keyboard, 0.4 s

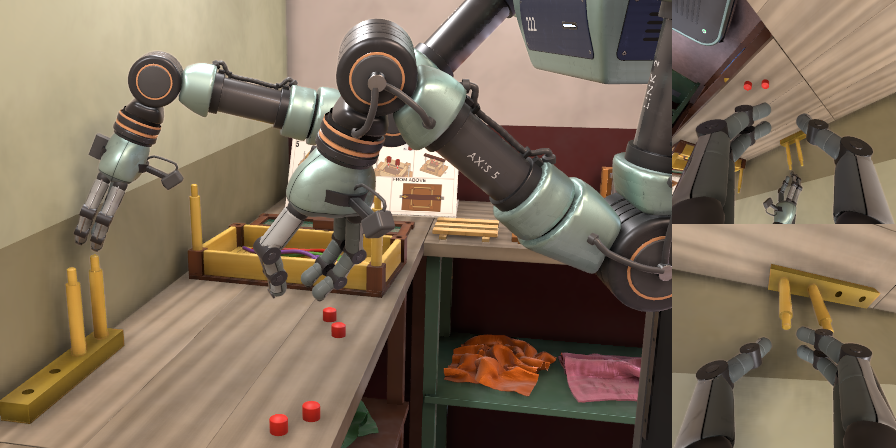R -339 298 1081, -42 91 -2, 4 0 -100, 28, tips 0 -23 146, 12 22 147, -12 22 147. L -39 261 762, -32 92 24, -80 -12 -59, 28, tips 0 23 145, 12 -22 147, -12 -22 146. Base. Camera 1278, 0 26 97, 100 0 0

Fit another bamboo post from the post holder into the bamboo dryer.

R> d1 f23 s2 x1
